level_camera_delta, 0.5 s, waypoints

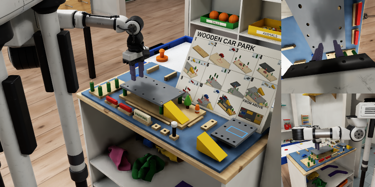R -42 643 1305, 1 100 0, -73 0 -69, 34. Base. Camera 757, -2 49 87, 100 4 0

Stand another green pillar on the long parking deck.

R405512570500500501500
